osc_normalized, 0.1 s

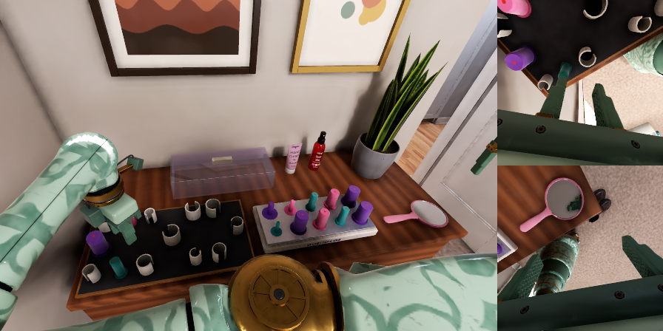R 495 -355 250, 0 0 -100, 0 -100 0, 110. L 231 549 170, 0 0 -100, -46 -89 0, 36. Base. Camera -56 275 638, 77 4 -64, 10 -99 6

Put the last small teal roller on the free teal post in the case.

[0.000, 0.000, 0.000, 0.000, 0.000, 0.000, -1.00, -0.028, 0.074, -0.101, 0.000, 0.000, 0.000, 0.34, 0.000, 0.000, 0.000]
